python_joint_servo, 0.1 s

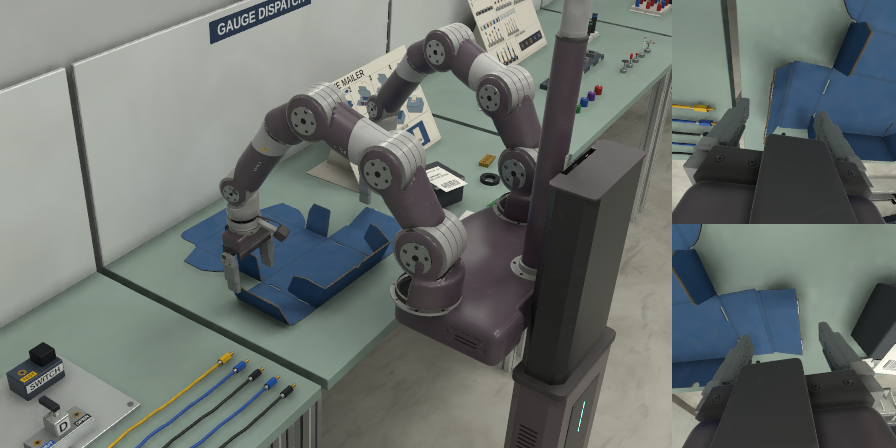R joints 10 32 28 84 5 37 -15, 480 -251 100, -1 6 -100, 1 -100 -6, 94. L joints 6 32 26 88 9 35 -13, 479 210 104, 0 -9 -100, 1 -100 9, 94. Torso joints 737. Base. Camera -586 1309 1174, 52 -67 -53, -79 -62 2
right.servo_j([0.176, 0.567, 0.480, 1.468, 0.088, 0.648, -0.259])
right.gripper.move(0.094)
left.servo_j([0.099, 0.554, 0.455, 1.529, 0.157, 0.616, -0.219])
left.gripper.move(0.094)
torso.move(0.737)
base.move(0.000, 0.000, 0.000)

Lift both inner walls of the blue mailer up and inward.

right.servo_j([0.172, 0.569, 0.491, 1.475, 0.101, 0.629, -0.262])
left.servo_j([0.102, 0.566, 0.463, 1.526, 0.169, 0.603, -0.242])
